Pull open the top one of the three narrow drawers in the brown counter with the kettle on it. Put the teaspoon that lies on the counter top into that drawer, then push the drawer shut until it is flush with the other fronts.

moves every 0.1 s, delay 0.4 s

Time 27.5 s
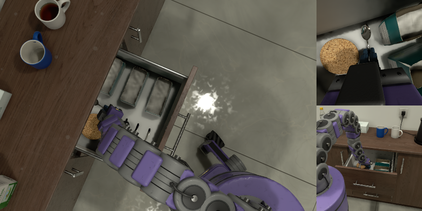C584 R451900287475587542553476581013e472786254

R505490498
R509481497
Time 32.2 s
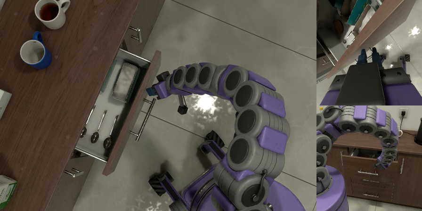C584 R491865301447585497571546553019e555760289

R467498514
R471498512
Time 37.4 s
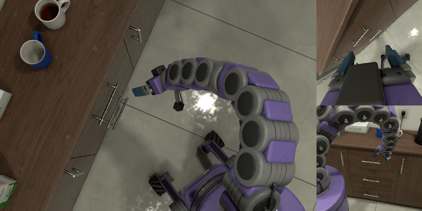C584 R489845302447585498572546553094e552741287

hold
hold
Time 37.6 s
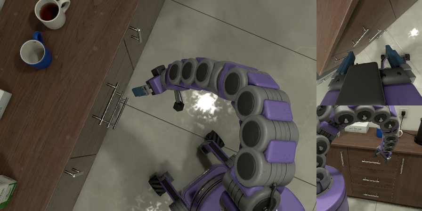C584 R489845302447585498572546553094e552741287

hold
hold
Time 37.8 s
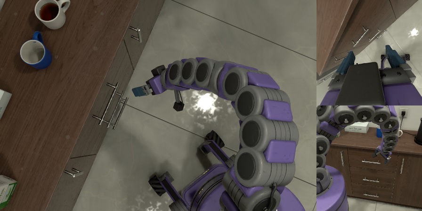C584 R489845302447585498572546553094e552741287

hold
hold
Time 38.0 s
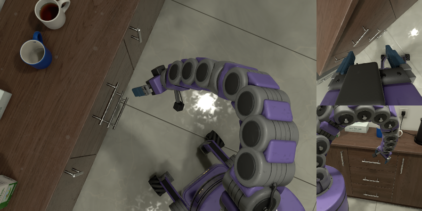C584 R489845302447585498572546553094e552741287

done
